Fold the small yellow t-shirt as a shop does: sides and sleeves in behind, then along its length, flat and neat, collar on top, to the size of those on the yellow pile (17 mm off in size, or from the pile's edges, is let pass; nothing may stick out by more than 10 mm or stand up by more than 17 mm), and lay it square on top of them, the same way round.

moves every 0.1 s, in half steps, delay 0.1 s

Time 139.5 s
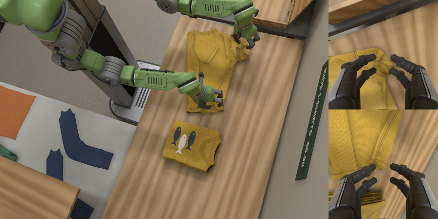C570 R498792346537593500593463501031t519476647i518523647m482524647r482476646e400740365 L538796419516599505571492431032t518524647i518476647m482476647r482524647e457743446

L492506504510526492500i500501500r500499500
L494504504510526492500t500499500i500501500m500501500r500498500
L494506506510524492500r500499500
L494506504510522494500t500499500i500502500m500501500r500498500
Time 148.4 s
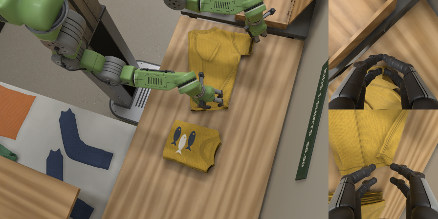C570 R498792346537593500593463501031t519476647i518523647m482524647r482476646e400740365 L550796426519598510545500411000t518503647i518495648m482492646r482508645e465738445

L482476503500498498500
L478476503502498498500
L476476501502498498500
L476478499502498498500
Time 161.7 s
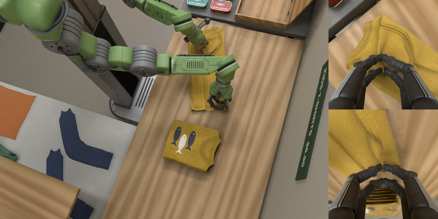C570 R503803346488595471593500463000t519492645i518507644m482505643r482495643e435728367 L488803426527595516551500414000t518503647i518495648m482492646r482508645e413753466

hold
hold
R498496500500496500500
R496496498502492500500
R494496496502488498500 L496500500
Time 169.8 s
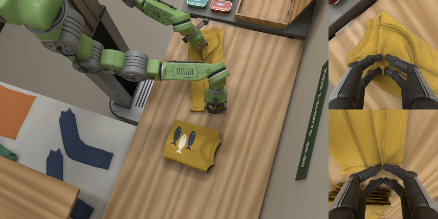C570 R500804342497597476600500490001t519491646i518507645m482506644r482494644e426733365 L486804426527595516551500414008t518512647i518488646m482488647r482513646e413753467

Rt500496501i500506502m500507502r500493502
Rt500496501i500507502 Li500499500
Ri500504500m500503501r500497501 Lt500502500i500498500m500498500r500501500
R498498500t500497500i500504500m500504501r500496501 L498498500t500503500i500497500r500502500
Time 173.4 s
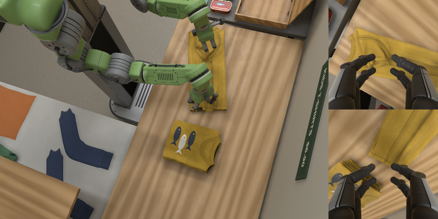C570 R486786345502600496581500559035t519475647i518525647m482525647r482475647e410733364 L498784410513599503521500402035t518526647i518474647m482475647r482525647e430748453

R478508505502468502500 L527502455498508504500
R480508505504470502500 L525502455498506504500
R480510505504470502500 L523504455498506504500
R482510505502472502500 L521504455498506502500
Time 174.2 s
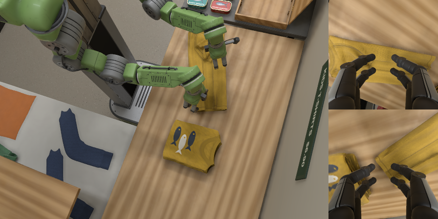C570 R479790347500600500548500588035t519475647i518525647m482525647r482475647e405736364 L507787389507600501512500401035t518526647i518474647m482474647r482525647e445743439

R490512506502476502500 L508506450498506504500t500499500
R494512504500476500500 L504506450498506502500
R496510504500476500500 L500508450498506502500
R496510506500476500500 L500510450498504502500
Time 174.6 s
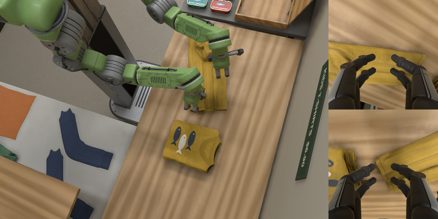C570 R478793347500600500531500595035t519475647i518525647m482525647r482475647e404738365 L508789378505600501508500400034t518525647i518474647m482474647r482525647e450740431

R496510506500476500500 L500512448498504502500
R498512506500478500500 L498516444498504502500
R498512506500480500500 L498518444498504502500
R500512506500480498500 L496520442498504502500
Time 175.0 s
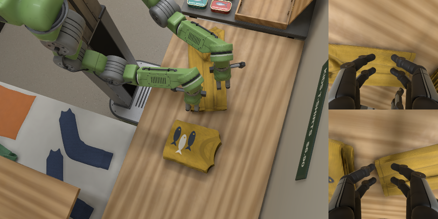C570 R478795348499600501517500599035t519475647i518525647m482525647r482475647e403739365 L508793367503600500505500400034t518525647i518474647m482474647r482525647e454735423

R498514508500480498500 L494522440498504502500
R498512508500482500500 L494522442498504502500
R498510506500484500500 L494520448498504502500
R500508506500488500500 L495516458
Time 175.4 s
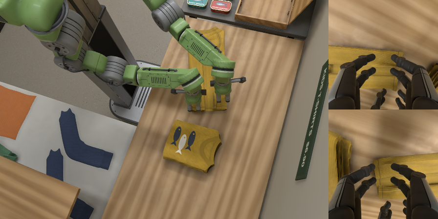C570 R478799349500600501502499600035t519475647i518525647m482525647r482475647e403741365 L507798353500600500502500400034t518525647i518474647m482474647r482525647e458728413

R498506504500492500500 L495510470
R498504504 L496504486
R498500502500498500500
L498498502i500501500
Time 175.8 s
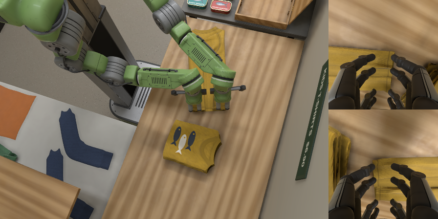C570 R478799350500600501499499600035t519475647i518525647m482525647r482475647e403741365 L507799350501600500502500400034t518525647i518474647m482474647r482525647e459724410

R498498502
hold
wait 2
R500500504 L498498506
hold
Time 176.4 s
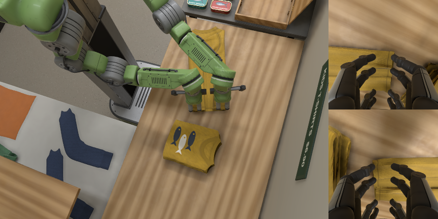C570 R478799350500600501499499600035t519475647i518525647m482525647r482475647e403741365 L507799350501600500502500400033t518525647i518475647m482474647r482525647e459725410

hold
hold
hold
R498502502 L498502502
R498506502 L498506502500502502500
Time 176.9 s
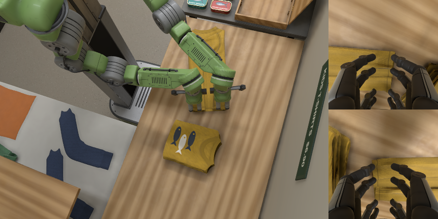C570 R478800350500600501499499600035t519475647i518525647m482525647r482475647e403741365 L507799350501600500502500400033t518525647i518475647m482474647r482525647e459725410

R500510502 L498510502
R500512502 L498512502
R500516502498500500500 L496516504
R498518502 L498518502
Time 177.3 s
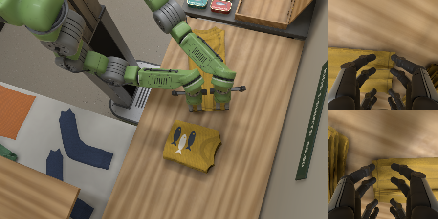C570 R478802350500600501499499600035t519475647i518525647m482525647r482475647e403742365 L507802350500600500501500400033t518525647i518475647m482474647r482525647e460724409

R498516502 L498518504
R500516502500500498500 L496514502
R500512502 L496510502500500500500
R498506502 L498508502
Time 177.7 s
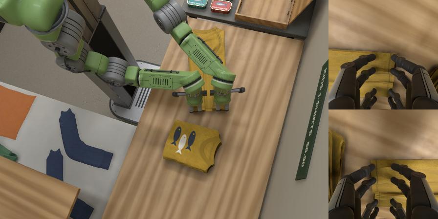C570 R479806350500600500499500600035t519475647i518525647m482525647r482475647e403743366 L507806350499600500501500400033t518525647i518475647m482474647r482525647e460722408

R498502502
L498500504
hold
hold
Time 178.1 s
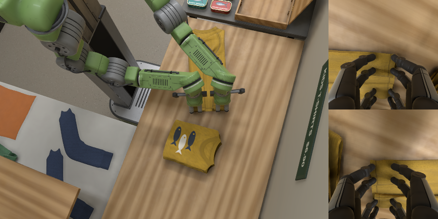C570 R478807350500600500499500600035t519475647i518525647m482525647r482475647e403743366 L507807350499600500501500400033t518525647i518475647m482475647r482525647e461722408

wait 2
R500502502 L498502504
R500504502 L498506504
R498504502 L498506502
L498506502
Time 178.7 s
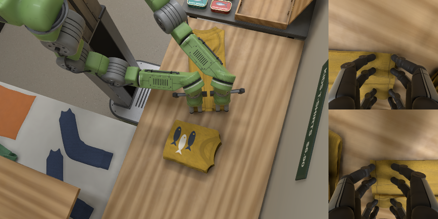C570 R479808350500600500499500600035t519475647i518525647m482525647r482475647e403743366 L507808350499600500501500400033t518525647i518475647m482475647r482525646e461721407

R498502502
R500504502 Li500499500
L498506504t500501500m500501500
R500504502 Lr500500501
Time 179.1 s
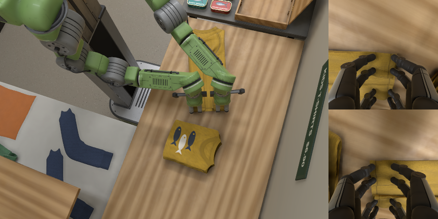C570 R478808350500600500499500600034t519475647i518525647m482525647r482475647e403743366 L507808350499600500501500400034t518525647i518475646m482475646r482525646e462720407

hold
Rm500500499r500501500
R498506500
Rt500501500 Lr500501501
R498504502 L496508504
Rt500502500i500498500m500499501r500502500 Lt500498500i500502500m500502500r500499500
Rt500504499i500495499m500496500r500505499 Lt500495498i500507498m500507498r500493498
Rt500509497i500487496m500488497r500513496 L498506506t500489497i500515496m500515496r500485496
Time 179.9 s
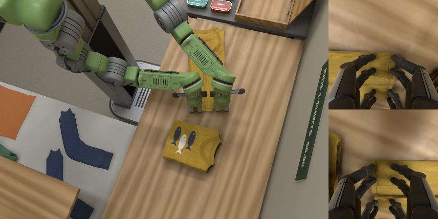C570 R478808350501600500499500600031t519477647i518524646m482524646r482476646e403743366 L507808350499600500501500400031t518523646i518476646m482476646r482523646e462719407

Rt500512496i500482495m500483495r500518495 Lt500487496i500520494m500520494r500480494
Rt500511497i500484495m500485495r500516495 L498504504t500488496i500518494m500518494r500482494
R500502502i500491498m500491498r500509498 L496504502t500492498i500510497m500511497r500489497
R500502502t500503500i500498500m500497500r500503500 Lt500498501i500502501m500505500r500495500
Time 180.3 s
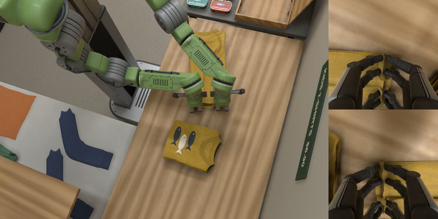C570 R479809350500600500499500600005t519488644i518509643m482512643r482490643e403744366 L507809350499600500501500400003t518511643i518492642m482489643r482509643e462719407

Rt500500501i500501501m500500501r500500501 L496504504t500500502i500498502m500502501r500499501
R498502500t500499501i500502501m500501501r500499501 Lt500501502i500498502m500502501r500500501
R498504500t500499501i500503502m500502501r500498502 Li500497502m500501501r500500501
Rt500499501i500503502m500503501r500497502 Lt500501501m500500501r500501502
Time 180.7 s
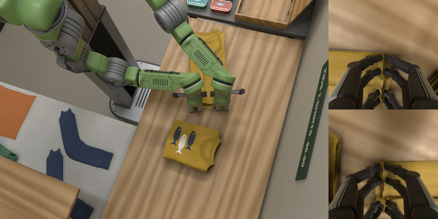C570 R479808350501600500499500600009t519487645i518512644m482514645r482489644e403744366 L507809350500600500501500400007t518512645i518489645m482488645r482510645e462719406

R498506502t500498502i500503502m500503502r500497502 L496508506i500497501m500499501
Ri500503502 Lt500502501i500498501m500499501r500501501
R498506500t500497501i500504501m500503501r500496501 Lt500503501i500496501m500498501r500503501
R498506500t500495501i500506502m500505502r500494502 Lt500505501i500494502m500495502r500507502
Rt500494501i500507502r500493502 L496508504t500507501i500492502m500493502r500509502
Rm500505502r500493502 Lm500492502r500509502
Rt500495501i500506502m500506502r500493502 Lt500506501i500493501m500492502r500508502
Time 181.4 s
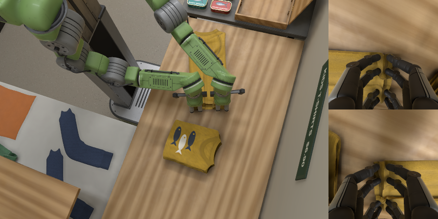C570 R479808350501600500499500600016t519483646i518515645m482515646r482485645e403744365 L507809350500600500501500400016t518516646i518485646m482486645r482514645e462718406

Rt500499500i500503501m500502501r500497501 L496508506t500502501i500496501m500494502r500506502
R496506502i500501501 Lt500499500i500502500m500501501r500499501
Rt500504499i500496499m500495499r500504499 Lt500493498i500510497m500508498r500492498
Rt500508498i500490497m500490497r500510497 Lt500489496i500517494m500515495r500485495
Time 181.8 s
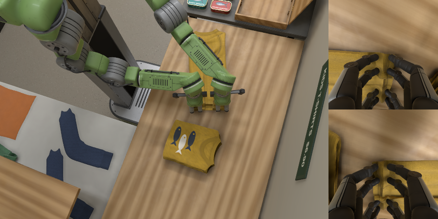C570 R479808350501600500499500600018t519482646i518516646m482516646r482484645e403744366 L507808350500600500501500400019t518518646i518483646m482485645r482516646e462719406

Rt500512496i500485494m500484494r500516494 Lt500487495i500519492m500518492r500482492
Rt500515494i500479491m500479490r500521491 Lt500490496i500515494m500516493r500484493
Rt500513494i500482491m500480490r500520491 Lt500490496i500514494m500517493r500483493
R498504500t500512495i500483493m500481491r500519492 L496506506t500488495i500516492m500519491r500481491
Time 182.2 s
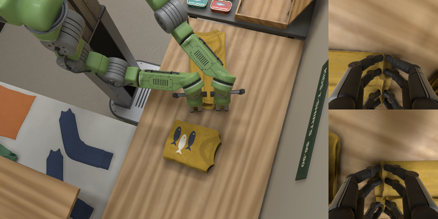C570 R479809350501600500499500600002t519489644i518507643m482510644r482490644e403744366 L507809350499600500501500400001t518511644i518493643m482490644r482510644e462719406

R498506500t500511495i500485493r500517492 Li500516492
Rt500510496i500486494m500483493r500516493 L496508504t500489496i500515493m500518492r500482492
Rt500512495i500483492m500480491r500519492 Lt500487494i500518491m500521490r500479490
R498508500t500516492i500478488m500475486r500524487 Lt500483492i500524487m500526486r500473486
Rt500520489i500473484m500470482r500529483 Lt500479488i500528482m500531481r500469481
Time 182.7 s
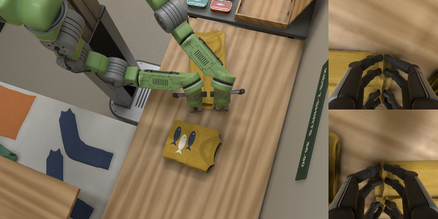C570 R479809350501600500499500600001t519490644i518507644m482509644r482491644e403744365 L507809350500600500501500400001t518510644i518493643m482491644r482509644e462718406

Rt500524486i500468479m500465477r500534478 Lt500476486i500532478m500535478r500465477
Rt500525486i500467478m500464476r500535477 Lt500475485i500533477m500536477r500464476
R498506502t500525485i500467477m500464475r500535476 L496508506
Ri500466477r500536476
hold
R498508500
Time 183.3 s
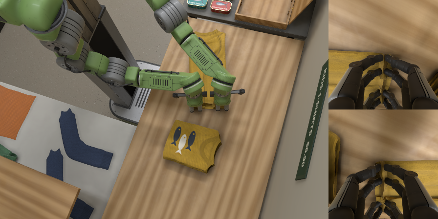C570 R479809350501600500499500600001t519490644i518507643m482509644r482491644e403744365 L507809350500600500501500400000t518510644i518493643m482491644r482509644e462718406

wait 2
R498502502 L496502506
R498496502 L496496506502500500500
R498486502 L498488506i500534477m500535476
R498476504 L498476506
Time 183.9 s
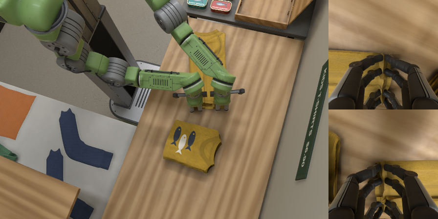C570 R479808350500600500499500600001t519490644i518507644m482509644r482491644e403743366 L507808350499600500501500400000t518510644i518493643m482492644r482510644e461721407

R498470506498500498500 L496468510
R496468506 L496464510498500498500
R496466510496500496500 L496466512496500498500
R498466514494500492500 L498466514494500500500
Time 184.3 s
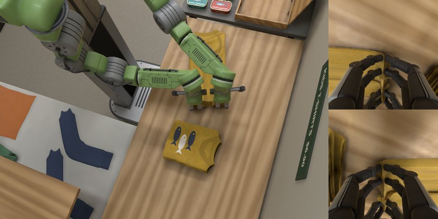C570 R478802351502600499499501600001t519490644i518507643m482509644r482491644e401742366 L507802351500600499501499400000t518510644i518493643m482492644r482510644e458727412

R499468516490500492500 L499466518490500500500
R501468518488500492500 L499468518488500500500
R499470520490500492500 L499470520490500500500
R499472520490500492500 L501470520492500500500
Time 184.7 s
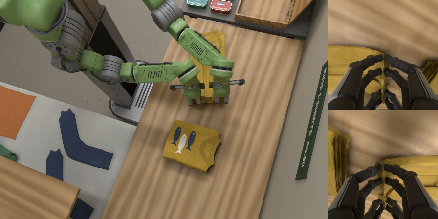C570 R479795354508599492499508600001t519490644i518507643m482509644r482491644e397741368 L507795354500600492501492400000t518510644i518493643m482492644r482510644e455733419

R499474520492500492500 L501474522492500500500
R499472522492500492500 L499474522492500500500
R499474524492500494500 L499474524492500500500
R499476526494500494500 L501474524492500500500r500463475
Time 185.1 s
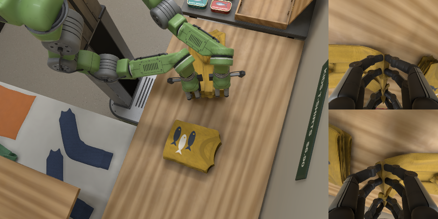C570 R479789358513598485500515599001t519490644i518507643m482509644r482491644e394741369 L507789359501599486501486401000t518510644i518493643m482492644r482510644e453736424

R499476526494500494500m500464475 L499476526494500502500
R499476528492500494500 L499478528494500500500
R499480528494500494500 L499480528494500500500
R499482526496500494500 L499482524494500500500
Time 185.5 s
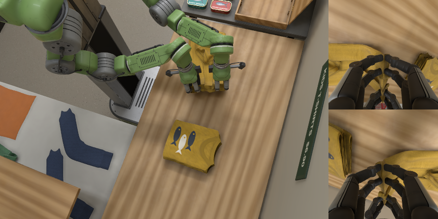C570 R479784363518596480501520598001t519490644i518507643m482509644r482491644e392740370 L507784364501598481501481402000t518510644i518494643m482492644r482510645e452739429

R499486520496500496500 L499486520
R498490514 L501490516498500500500
hold
hold
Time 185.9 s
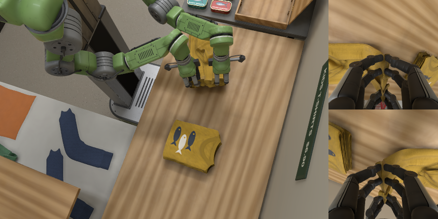C570 R479781367520596478501522597001t519490644i518507643m482509644r482491644e392740370 L507781368500598478501478402000t518510644i518494643m482492644r482510645e451739432

hold
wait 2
L498498500
hold
L498500500
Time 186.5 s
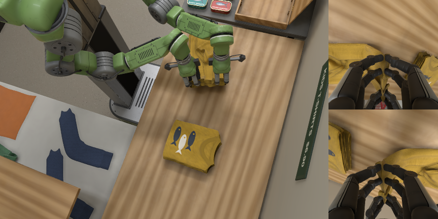C570 R479781367520596478501522598001t519490644i518507643m482509644r482491644e392740370 L507781367500598478501478402000t518510644i518494643m482492644r482510645e451739431

hold
R498500502498500498500
hold
R498498502
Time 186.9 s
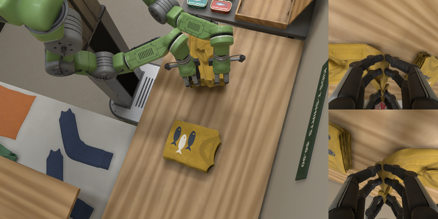C570 R479782367521595477501523597001t519490644i518507643m482509644r482491644e392740370 L507782367500598478501478402000t518510644i518494643m482492644r482510645e451739431

B499504500
B495514500
B490528500
B486541500
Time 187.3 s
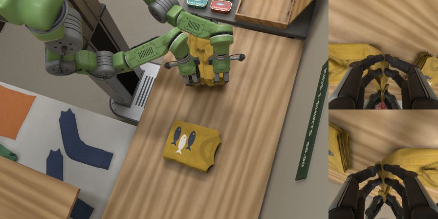C570 R479782371520595478501522598001t519490644i518507643m482509644r482491644e392740377 L507782372500598479501479402000t518510644i518494643m482492644r482510645e451739438

B483550500
B482554500
B482553500
B485546500
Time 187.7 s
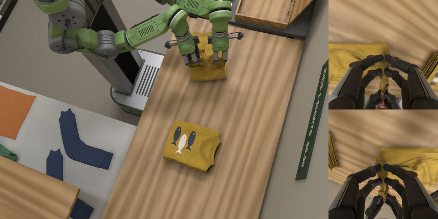C570 R479781398521595477501523597001t519490644i518507643m482509644r482491644e392740400 L507781398500597478501478403000t518510644i518494643m482492644r482510645e452739461

B488535500
B493521500
hold
hold
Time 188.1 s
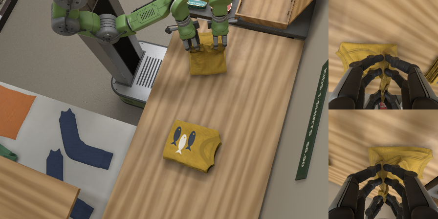C570 R480781409520595477501523597001t519490644i518507643m482509644r482491644e392740411 L508781409500597478501478403000t518510644i518494643m482492644r482510645e452739472

hold
hold
hold
hold
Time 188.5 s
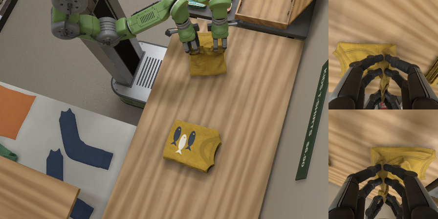C570 R479782407521595478501523597001t519490644i518507643m482509644r482491644e392740411 L507782407500598478501478402000t518510644i518494643m482492644r482510645e452739472

hold
hold
hold
hold
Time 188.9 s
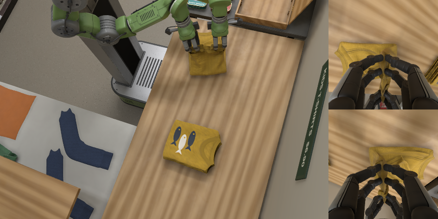C570 R480781408520595477501523597001t519490644i518507643m482509644r482491644e392740411 L508782408500598478501478402000t518510644i518494643m482492644r482510645e452739472

hold
hold
hold
R498500506 L498500506
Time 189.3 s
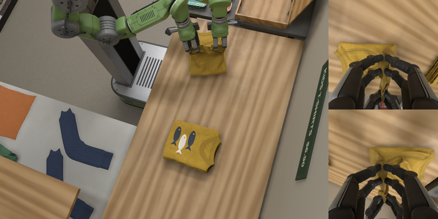C570 R479781407521595477501523597001t519490644i518507643m482509644r482491644e392740411 L507782408500598478501478402000t518510644i518494643m482492644r482510645e452739472

R498504510 L498504510
R498508512 L498508514498500500500
R499510516498500500500 L499510516
R497512520 L499512518496500500500
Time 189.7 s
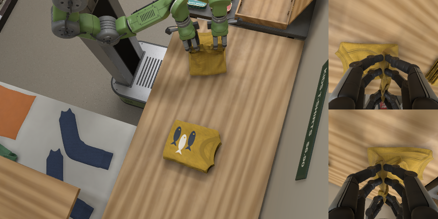C570 R479783410520595477501523597001t519490644i518507643m482509644r482491644e393740411 L507783410500597478501478403000t518510644i518494643m482492644r482510645e451741474

R497514520498500498500 L499514520
R499516520498500498500 L499514522
R499516520 L499516522498500500500
R499516520498500500500 L501516520496500500500
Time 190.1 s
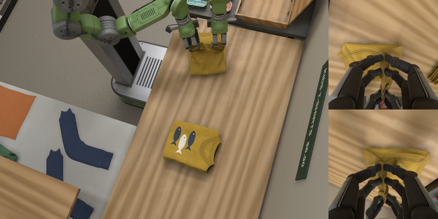C570 R479787414521595476502525597001t519490644i518507643m482509644r482491644e392741411 L508787414500597476501476403000t518510644i518494643m482492644r482510645e449743477

R499516520 L499518520
R499516520498500500500 L499518518498500500500
R499518518498500500500 L499516518498500498500
R499518518498500500500 L499518518496500498500
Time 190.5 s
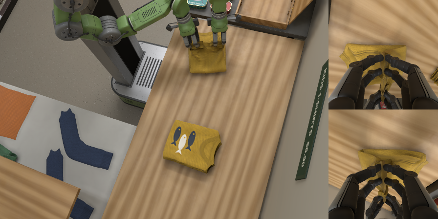C570 R479791418521594474502526596001t519490644i518507643m482509644r482491644e393742412 L508791419501596473501473404000t518510644i518494643m482492644r482510645e447745480

R499518518498500498500 L499518518
R499520516498500498500 L501518516498500500500m500535476
R499520516496500500500 L499520516498500500500
R501518516 L499520518498500500500
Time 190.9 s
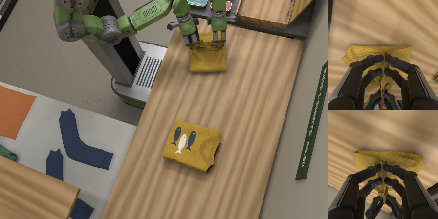C570 R479795421521594472502528596001t519490644i518507643m482509644r482491644e394742413 L508795422500596472501472404000t518510644i518494643m482492644r482510645e445747483

R501518518498500500500 L499518518496500500500
R499520516 L499518516
R497518516498500500500 L499518516
R497516516 L498518514
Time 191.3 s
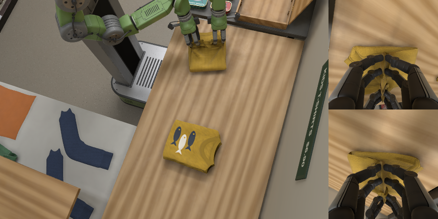C570 R480799425521593471502530596001t519490644i518507643m482509644r482491644e395743414 L508799425500595470501470405000t518510644i518494643m482492644r482510645e444749486

R498516512 L496516514498500500500
R498512510 L498512510
R498506508500500498500 L498508508
R498504504
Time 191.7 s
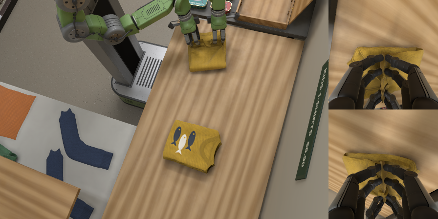C570 R480802427521593470502530595001t519490644i518507643m482509644r482491644e396744414 L508802427500595469501469405000t518510644i518494643m482492644r482510645e443750487

L498500502
hold
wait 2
R498498500498500500500
hold
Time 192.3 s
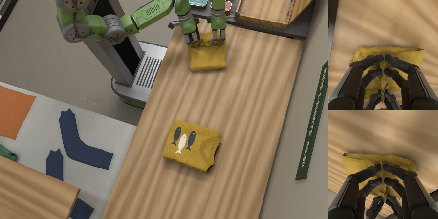C570 R479802427521593470502530595001t519490644i518507643m482509644r482491644e396744415 L508802427500595469501469405000t518510644i518494643m482492644r482510645e442750487

hold
Rt500524486i500468479m500465477r500535477 Lt500476486i500532479m500534478r500465477
Rt500522488i500471482m500468480r500532480 Lt500478488i500529482m500531481r500467480
Rt500519490i500475485m500472484r500528484 Lt500481491i500525486m500527485r500471484
R498498502t500513494i500482491m500479490r500521490 Lt500487494i500518491m500519490r500479489
Rt500511495i500485493m500483492r500518492 Lt500489495i500515493m500516492r500482491
Rt500507497i500490496m500488495r500512495 L498498502t500493497i500509496m500511495r500487494
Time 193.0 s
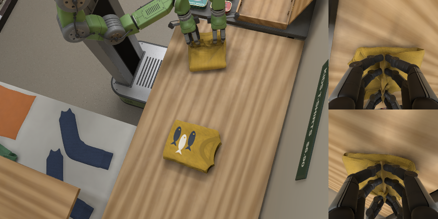C570 R479802427521593470502531595001t519490645i518507644m482509645r482490645e396744415 L508802427500595469501469405001t518510645i518493644m482492644r482510645e442750487

Rt499500500i500501500m500499499r500502499 Lt500500499i500499500m500501500r500498499
Rt500495501i500508502m500506501r500495501 Lt500505501i500491502m500494502r500505501
Rt500495502i500509503m500507502r500494502 Lt500506502i500490503m500493502r500506501
Rt500495502i500509503m500507502r500493502 L498498500t500505502i500491503m500493502r500506501
